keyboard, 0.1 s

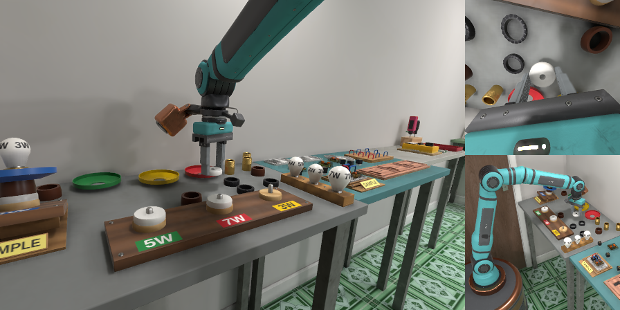R -43 165 593, 0 100 0, -55 0 -83, 49. Camera 978, 1 21 98, 100 -5 0

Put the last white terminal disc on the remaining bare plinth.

> d18 r5 s11 q2 x5
